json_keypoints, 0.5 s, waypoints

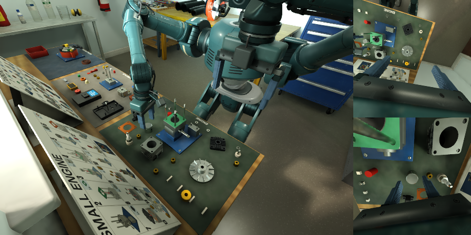R 487 -100 55, 0 0 -100, 97 26 0, 52. L 436 202 305, 0 0 -100, 0 100 0, 110. Base. Camera 791 319 528, -56 -49 -67, -67 74 2
{"right": {"points": [486.5, -100.3, 175.4, 451.8, -109.3, 55.3, 521.5, -90.5, 55.4]}, "left": {"points": [435.9, 202.0, 425.4, 435.9, 267.0, 305.4, 435.9, 137.0, 305.4]}, "base": [0.0, 0.0, 0.000]}

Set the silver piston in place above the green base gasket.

{"right": {"points": [486.2, -100.5, 150.5, 451.4, -109.4, 30.4, 521.1, -90.5, 30.5]}}
